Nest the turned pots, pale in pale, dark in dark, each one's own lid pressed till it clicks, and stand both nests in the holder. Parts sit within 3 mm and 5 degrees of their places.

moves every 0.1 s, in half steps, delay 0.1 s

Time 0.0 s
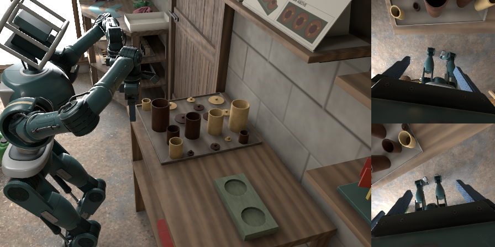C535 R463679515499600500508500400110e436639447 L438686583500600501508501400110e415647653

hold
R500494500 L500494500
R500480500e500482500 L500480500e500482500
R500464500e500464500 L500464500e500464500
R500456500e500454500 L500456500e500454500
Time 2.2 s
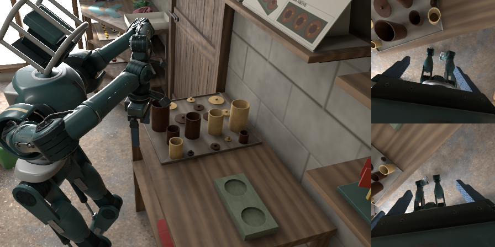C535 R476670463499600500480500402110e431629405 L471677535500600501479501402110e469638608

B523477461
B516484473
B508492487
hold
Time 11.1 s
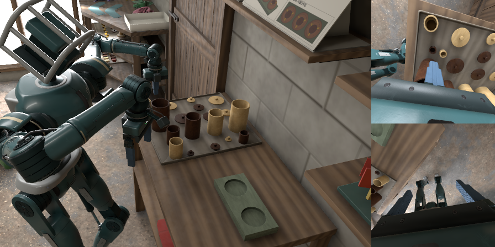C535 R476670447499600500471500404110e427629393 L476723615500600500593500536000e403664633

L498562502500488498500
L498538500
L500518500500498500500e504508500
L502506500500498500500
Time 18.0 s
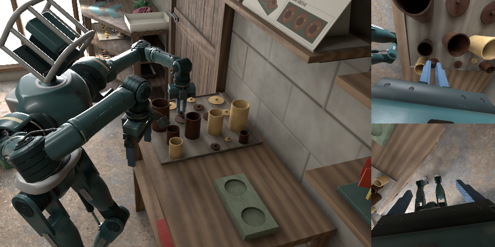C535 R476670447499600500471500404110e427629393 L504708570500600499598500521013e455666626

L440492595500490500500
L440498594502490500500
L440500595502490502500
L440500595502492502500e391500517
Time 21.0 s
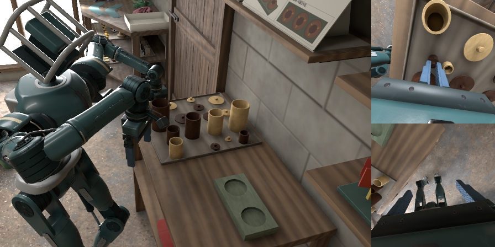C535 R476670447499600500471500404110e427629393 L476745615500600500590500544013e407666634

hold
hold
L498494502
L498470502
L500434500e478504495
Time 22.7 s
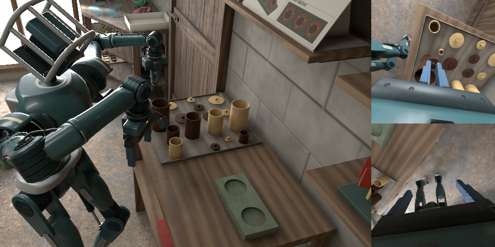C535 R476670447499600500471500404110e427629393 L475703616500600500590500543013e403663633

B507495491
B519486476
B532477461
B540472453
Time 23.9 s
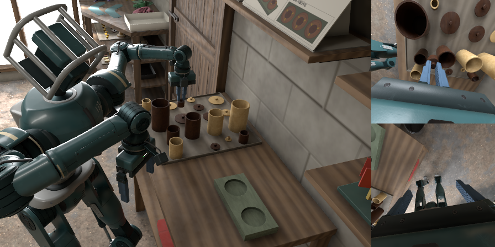C535 R479670413499600500455500410110e421629368 L507703580500600500596500527013e439663609

hold
hold
hold
hold
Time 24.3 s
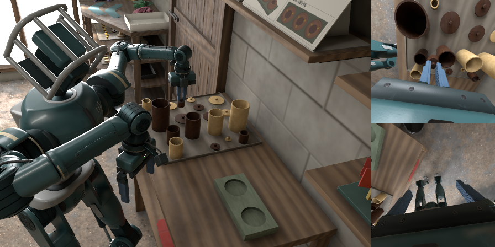C535 R479670413499600500455500410110e421629368 L507703579500600500596500527013e439663608

L518502498
L541506495500502500500
L571510493500508500500
L596514489502512500500
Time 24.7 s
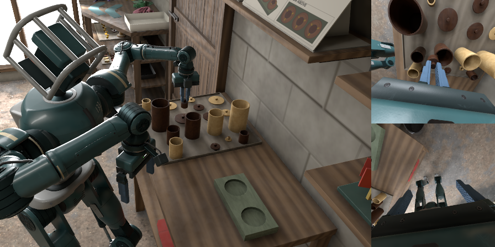C535 R479670413499600500455500410110e421629368 L515704578500600499597500525013e447662608

L610514489502514500500
L612516487500514498500
L612516487500516498500
L614516488500516498500
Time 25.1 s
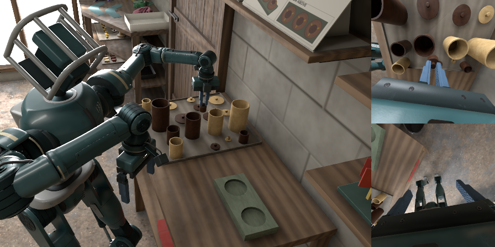C535 R479670413499600500455500410110e421629368 L538707576499600500599501515013e469664604

L614514488500516498500
L614516490500516498500
L610524489502516498500
L608534489502516498500e589514430
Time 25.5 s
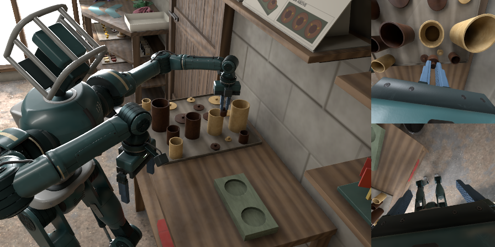C535 R479670413499600500455500410110e421629368 L561711573499600499600501504013e489668592

L602548490502514498500e582512425
L592558491500514498500
L569558494500512498500
L545548495502508498500
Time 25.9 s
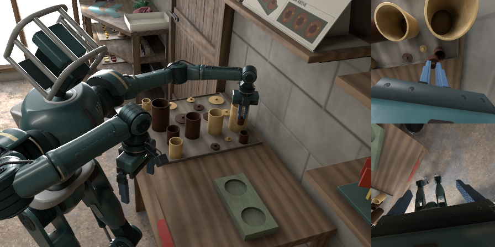C535 R479670413499600500455500411110e421629368 L579721570499600499600501494013e505671576

L524532501502504498500
L512516501
L504506500
hold
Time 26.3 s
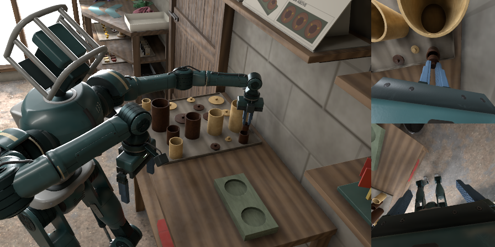C535 R479670413499600500455500410110e421629368 L583726570500600500600500492013e508672572

L500500500
hold
hold
L500510502
L500520504
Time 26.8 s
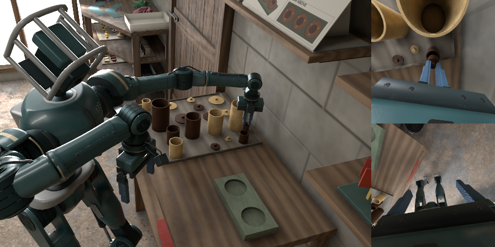C535 R479670413499600500455500410110e421629368 L583726570500600500600500492013e508673572

L500528504
L500530502
L500532500
L500534500
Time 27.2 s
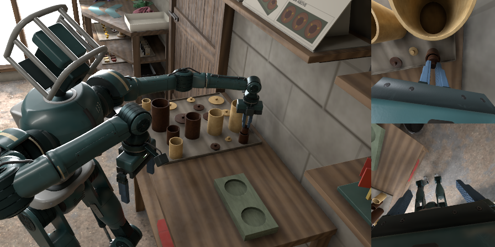C535 R479670413499600500455500410110e421629368 L583732571499600500600501492013e508675571

L500532498
L500526500500502500500
L500516500
L500510500500500500510
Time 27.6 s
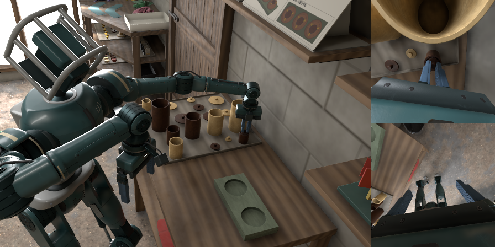C535 R479670413499600500455500410110e421629368 L583738571500600500600500492013e508677571

L500504500500500500507
hold
L500500500
hold
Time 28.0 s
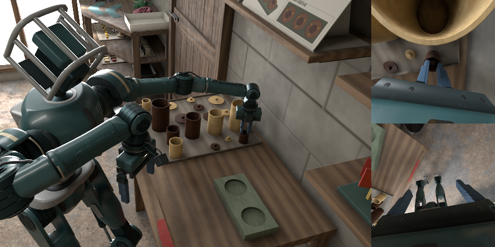C535 R479670413499600500455500410110e421629368 L583739571500600500600500492020e508678570

hold
L500480500
L498458500500500498500
L498424500
L496402500500500500504
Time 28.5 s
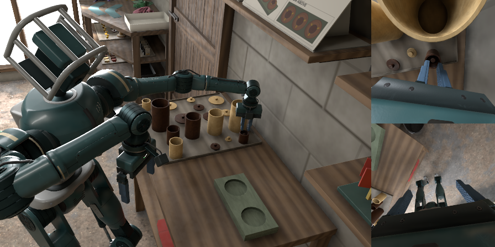C535 R479670413499600500455500410110e421629368 L582731571501600500600499492020e507675573

L489394495e490458517
L475406489
L450442480500498500500
L425480471
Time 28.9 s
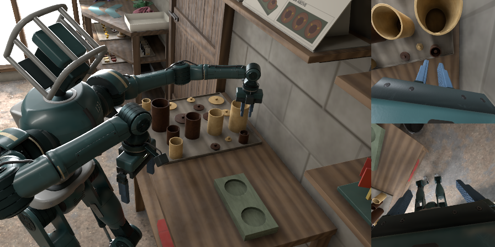C535 R479670413499600500455500410110e421629368 L577712568501600500600499492024e503668579

L406514464
L398530461498500502500
L404550462
L417568468
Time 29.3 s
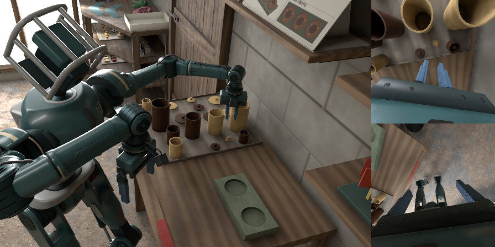C535 R479670413499600500455500410110e421629368 L557717562501600501600499492024e489668593

L442590477
L465606486
L483598492
L491576495
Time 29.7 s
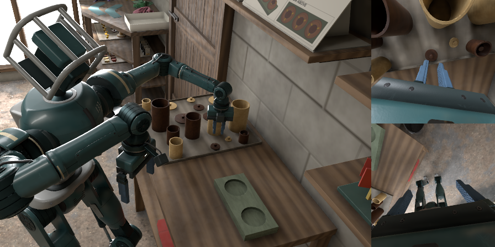C535 R479670413499600500455500410110e421629368 L549737558500600500600500492024e485669596

L494548497
L496526500
hold
L500502500
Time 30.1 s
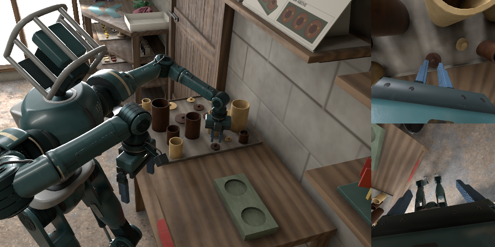C535 R479670413499600500455500410110e421629368 L548744558500600500600500492024e485670595

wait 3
L502514500
L502528500
L500530500
L500522500
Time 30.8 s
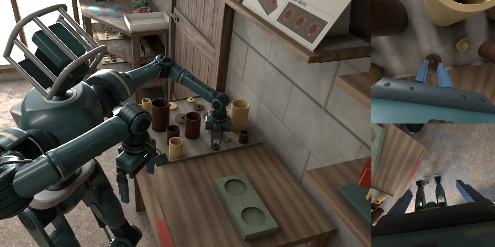C535 R479670413499600500455500410110e421629368 L548747558500600500600500493024e486671594

L500512500
hold
hold
L500500500500500500476
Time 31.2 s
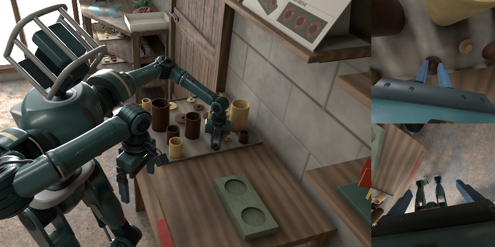C535 R479670413499600500455500410110e421629368 L549749558500600500600500492024e486672594

hold
hold
hold
hold
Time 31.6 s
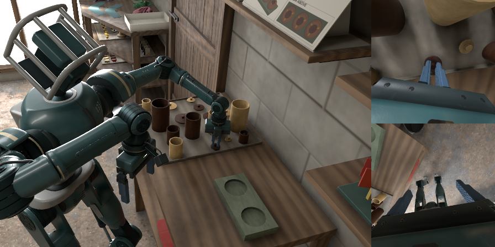C535 R479670413499600500455500410110e421629368 L548749558500600500600500492013e486672594

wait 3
L500498500
L504484500
L512466503
L535450514
L561442526
